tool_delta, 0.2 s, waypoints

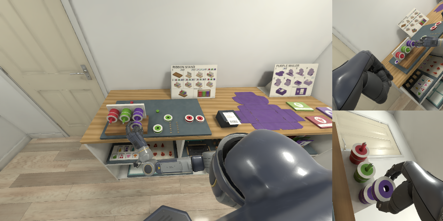R -175 508 419, -5 0 100, -71 -71 -4, 56, tips 15 9 124, 24 80 125, 6 79 125, -10 43 56, -22 42 51. L -507 285 72, 16 91 39, -34 42 -84, 0, tips 21 -44 80, 18 -47 124, 6 -44 74, -10 -40 66, -22 -39 60. Base. Head -33 42. Camera 633, 0 67 74, 100 0 0

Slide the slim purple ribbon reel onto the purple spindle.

R500500506500500500485t501522498i499489499m500489498r500499500l500500500 L500500500t500499501i499499500m500500500r500500500l500500500 B500500500
